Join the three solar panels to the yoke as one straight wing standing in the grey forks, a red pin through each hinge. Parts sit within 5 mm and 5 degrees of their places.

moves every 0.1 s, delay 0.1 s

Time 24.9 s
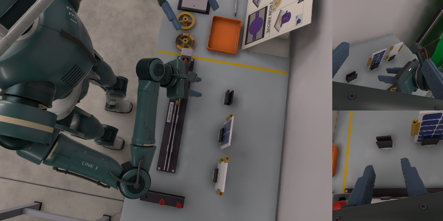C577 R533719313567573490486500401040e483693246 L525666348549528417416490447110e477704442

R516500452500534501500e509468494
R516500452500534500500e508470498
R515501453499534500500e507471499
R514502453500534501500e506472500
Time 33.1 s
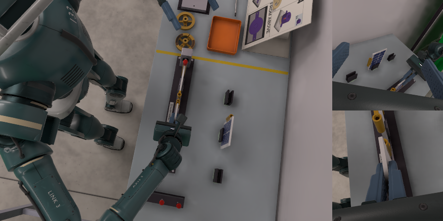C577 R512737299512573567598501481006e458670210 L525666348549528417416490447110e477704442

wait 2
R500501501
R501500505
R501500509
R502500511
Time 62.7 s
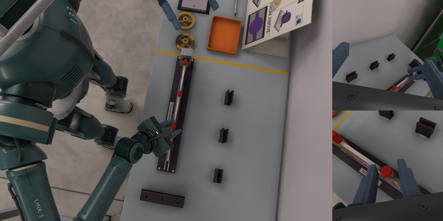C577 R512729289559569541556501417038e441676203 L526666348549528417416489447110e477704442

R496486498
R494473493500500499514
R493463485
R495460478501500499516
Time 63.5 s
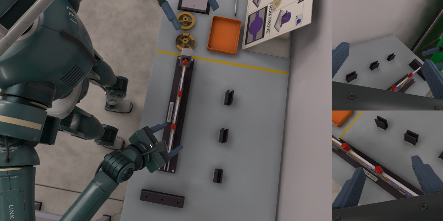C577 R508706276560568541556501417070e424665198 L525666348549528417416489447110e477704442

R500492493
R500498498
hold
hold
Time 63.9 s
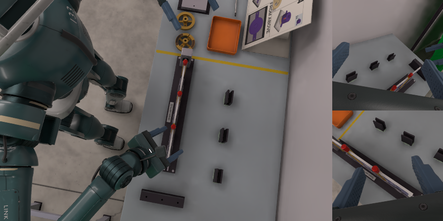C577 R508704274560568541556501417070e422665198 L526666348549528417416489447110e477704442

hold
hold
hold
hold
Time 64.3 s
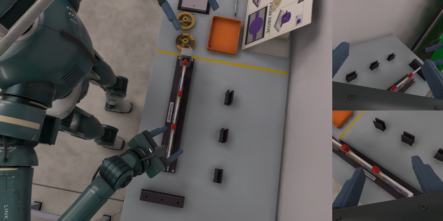C577 R508704274560568541556501417070e422665198 L525666348549528417416489447110e477704442

hold
hold
hold
hold
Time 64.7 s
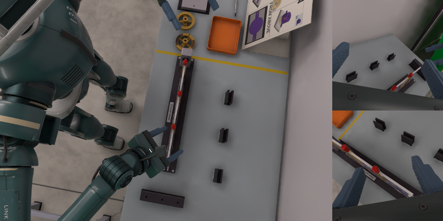C577 R508704274560568541556501417070e422665198 L525666348549528417416489447110e477704442

done
